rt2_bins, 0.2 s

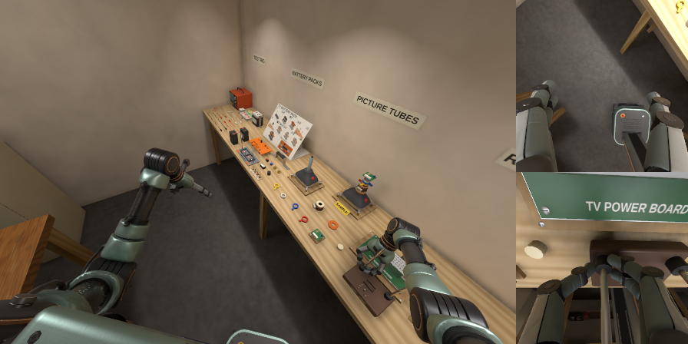R 477 -380 53, -24 24 -94, -72 -70 0, 17, tips 0 -17 145, 12 16 146, -12 18 146. L 538 365 303, 31 2 -95, -1 -100 -3, 126, tips 0 75 145, 12 -74 147, -12 -74 147. Base. Head 11 43. Camera 136 14 853, 71 13 -69, 18 -98 0

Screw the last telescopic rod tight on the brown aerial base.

0 128 128 128 128 128 128 208 128 125 128 128 131 128 128 130 128 128 128 128 128 128 128 0 128 128 128 128 128 128 128 128 128 128 128 128 128 128
